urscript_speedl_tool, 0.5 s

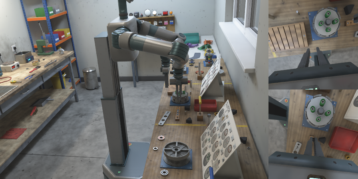R 256 862 1752, 0 100 0, 99 0 -13, 9. L 190 845 1971, 0 100 -1, -20 -1 -98, 29. Base. Camera 953, -4 40 92, 100 10 0

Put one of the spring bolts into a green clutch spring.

speedl(in_tool([0.076, 0.042, -0.064, 0.01, 0.00, -1.81]), a=5) # right
rq_move(255) # right
speedl(in_tool([0.000, 0.000, 0.000, 0.00, 0.00, 0.00]), a=5) # left
rq_move(196) # left
set_base([0.000, 0.000, 0.000])
